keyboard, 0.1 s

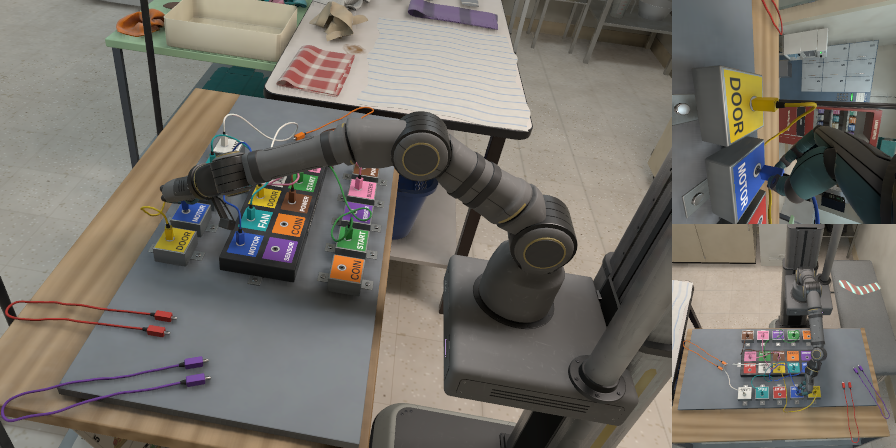R -239 698 888, -5 75 66, -100 -1 -7, 2, tips 12 28 104, 13 47 105, 6 38 53. Base. Camera 780, 6 63 77, 100 -9 0

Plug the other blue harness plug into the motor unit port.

> d1 f1 w1 x2
